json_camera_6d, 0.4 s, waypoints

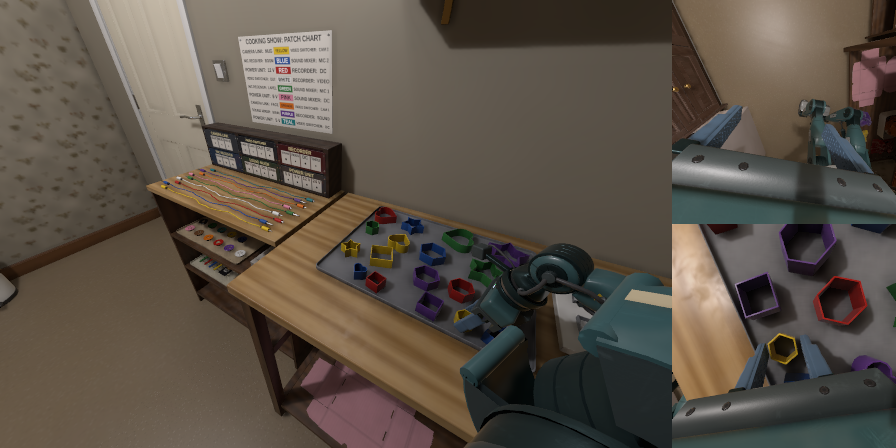R 273 196 515, -27 63 73, 72 -37 58, 44. L -529 183 45, 0 84 55, 85 -29 45, 110. Base. Head -32 33. Camera 474, 0 -84 -55
{"right": {"position": [0.273, 0.196, 0.515], "rotation": [-0.637, -0.683, 0.357, 0.723, -0.369, 0.585], "gripper": 0.044}, "left": {"position": [-0.529, 0.183, 0.045], "rotation": [-0.532, -0.462, 0.710, 0.847, -0.290, 0.446], "gripper": 0.110}, "base": [0.000, 0.000, 0.000], "head": [-0.559, 0.577]}

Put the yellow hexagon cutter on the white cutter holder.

{"right": {"position": [0.273, 0.196, 0.515], "rotation": [-0.633, -0.688, 0.354, 0.723, -0.363, 0.588], "gripper": 0.025}, "left": {"position": [-0.529, 0.183, 0.045], "rotation": [-0.532, -0.462, 0.710, 0.847, -0.290, 0.445], "gripper": 0.110}, "base": [0.000, 0.000, 0.000], "head": [-0.559, 0.577]}
